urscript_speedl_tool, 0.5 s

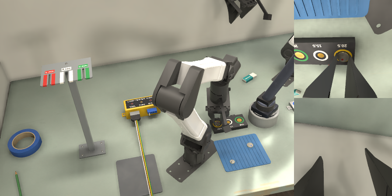R 300 738 1258, -47 84 27, -69 -15 -71, 75. L 168 896 843, 3 97 25, -100 1 9, 19. Camera 1764, -6 67 74, 100 9 0

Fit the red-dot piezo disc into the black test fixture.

speedl(in_tool([0.000, 0.000, 0.000, 0.00, 0.00, 0.00]), a=5) # right
rq_move(0) # right
speedl(in_tool([0.005, -0.004, -0.002, 0.03, 0.02, 0.00]), a=5) # left
rq_move(159) # left
